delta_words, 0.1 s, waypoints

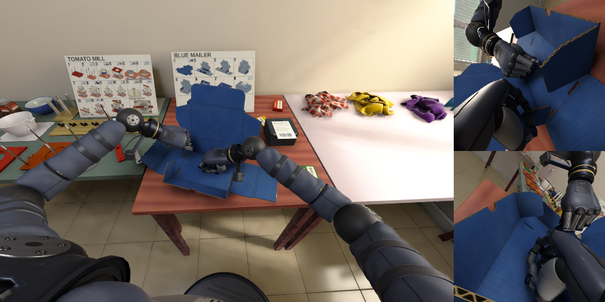R -67 526 385, -23 97 8, -94 -25 25, 0, tips 14 43 103, 20 53 107, 6 44 68, -10 41 60, -21 40 54. L -163 473 466, 16 85 50, -95 0 30, 0, tips 17 -37 106, 19 -51 108, 7 -45 62, -10 -42 57, -22 -41 51. Base. Camera 524, 0 72 69, 100 0 0

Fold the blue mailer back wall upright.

R right 1 down 25 tipnear 1 tipleft 1t503499502i500498500m500500498r500500499l500500500 L left 4 down 20 near 6 tipnear 1t503484490i504516488m500500500r501500500l500500500 B500500500
